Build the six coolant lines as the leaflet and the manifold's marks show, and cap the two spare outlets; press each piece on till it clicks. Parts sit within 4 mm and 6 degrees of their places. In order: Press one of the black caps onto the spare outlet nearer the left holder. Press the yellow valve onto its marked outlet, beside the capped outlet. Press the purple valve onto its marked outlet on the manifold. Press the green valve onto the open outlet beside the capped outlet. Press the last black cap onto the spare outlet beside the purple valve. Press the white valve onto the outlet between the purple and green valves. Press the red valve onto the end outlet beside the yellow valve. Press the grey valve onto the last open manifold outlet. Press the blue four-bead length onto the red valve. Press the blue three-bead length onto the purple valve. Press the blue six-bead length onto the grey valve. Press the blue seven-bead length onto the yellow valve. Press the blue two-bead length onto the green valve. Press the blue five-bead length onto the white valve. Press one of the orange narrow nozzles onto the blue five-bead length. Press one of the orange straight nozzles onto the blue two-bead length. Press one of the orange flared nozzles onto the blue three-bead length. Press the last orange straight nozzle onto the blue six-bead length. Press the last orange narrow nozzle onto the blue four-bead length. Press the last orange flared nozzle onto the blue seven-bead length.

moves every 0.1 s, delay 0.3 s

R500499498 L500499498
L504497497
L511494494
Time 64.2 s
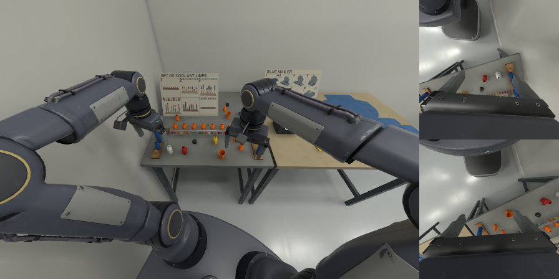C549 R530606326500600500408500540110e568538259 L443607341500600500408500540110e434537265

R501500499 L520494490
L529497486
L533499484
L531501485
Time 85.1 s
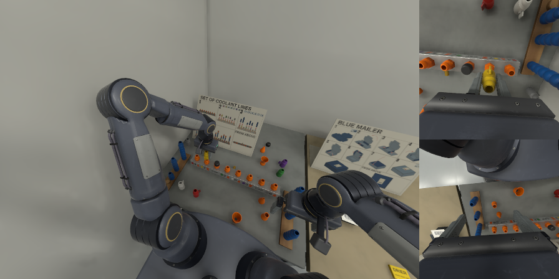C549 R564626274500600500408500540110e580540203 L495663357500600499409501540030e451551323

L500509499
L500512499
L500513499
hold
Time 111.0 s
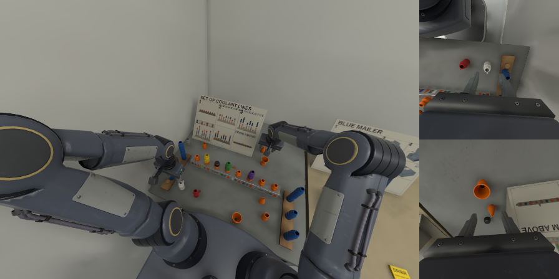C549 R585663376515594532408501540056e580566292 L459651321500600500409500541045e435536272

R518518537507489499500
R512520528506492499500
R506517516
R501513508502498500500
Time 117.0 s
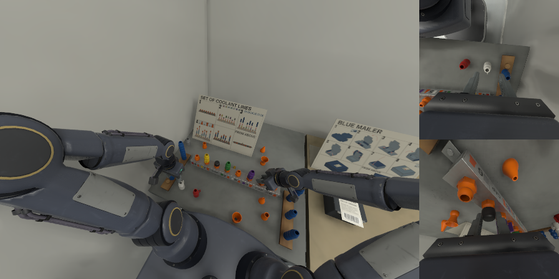C549 R564669329471586541419501441029e607558263 L459651321500600500409500540045e436536273

R500512499
R500511499
hold
hold
hold
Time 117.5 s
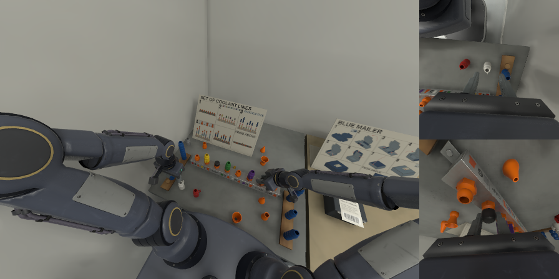C549 R564670329470586541419500441030e606559264 L459651321500600500409500541045e436536273

hold
R500506499
R500504499500500500500
R500501499
R500499499
R500498499
R500497499
hold
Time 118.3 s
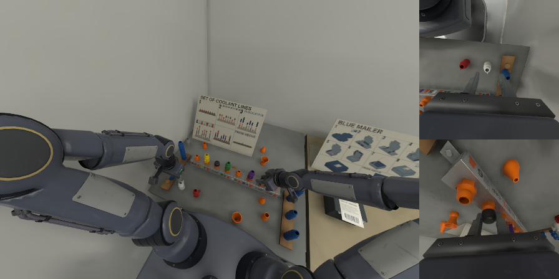C549 R564670329470586541419500441029e606558263 L459651321500600500409500541045e435536272

hold
R500499499
R500501499500500500515
R500502499
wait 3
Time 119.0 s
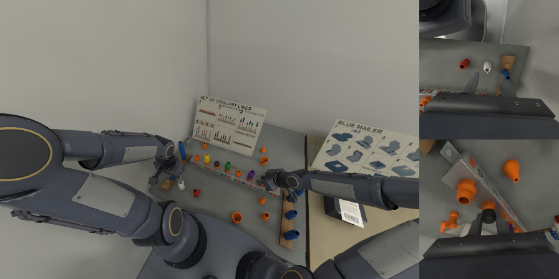C549 R564670329470586541419500441029e606558263 L459651321500600500409500540045e435536272

hold
hold
hold
R500489499 L501507501
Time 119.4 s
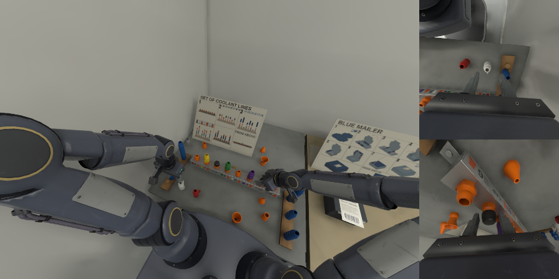C549 R564671329470586541419500441044e606559264 L459651321500600500409500541045e435536272

R500478497499500499500 L503515503500500500511
R502468492497501498500e499485472 L504523504500501500500
R503461485495503497500e494480466 L504529505
R506463474491505494500e484474463 L505529505500501500500
R508471464487507492500e477474467 L504524504
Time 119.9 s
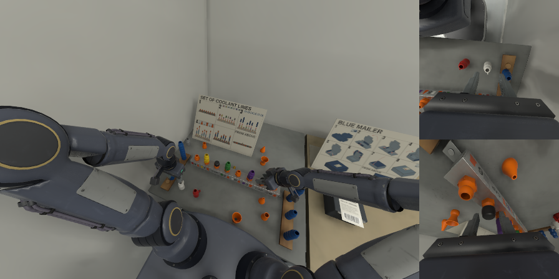C549 R564665328471587540419500441044e606555257 L460656322500600500409500541045e436536281

R510482456484508491500 L503516503501501500500
R511491452482509490500 L502510501
R511498450482509490500
R510501456484508492500 L500501499
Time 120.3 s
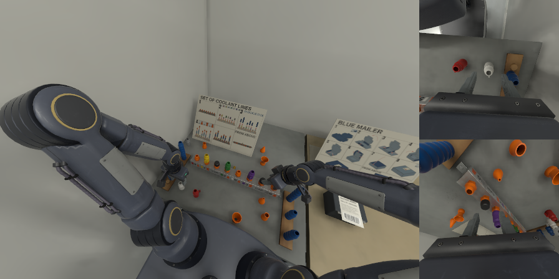C549 R567651316483594529414500448044e598545242 L462667324500600500409500542056e437540297

R507503465487506494500
R505504476490505496500
R502503488
hold
